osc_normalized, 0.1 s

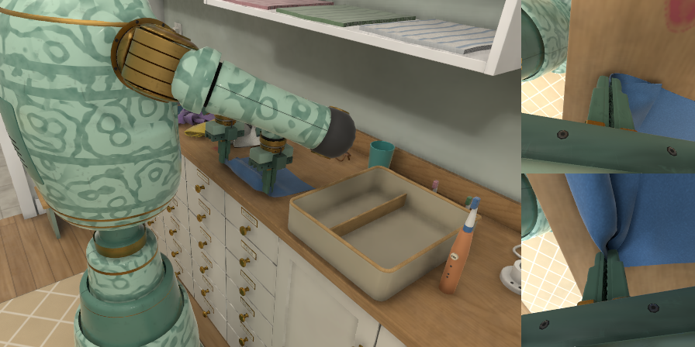R 375 -115 27, -6 0 -100, 100 0 -6, 2. L 368 106 23, -7 0 -100, 100 0 -7, 2. Base. Camera -200 -851 600, 52 70 -49, 81 -58 3

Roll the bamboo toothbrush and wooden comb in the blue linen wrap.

[0.003, 0.000, 0.019, -0.003, 0.051, 0.001, 0.97, 0.009, -0.001, 0.019, -0.004, 0.052, 0.001, 0.96, 0.000, 0.000, 0.000]
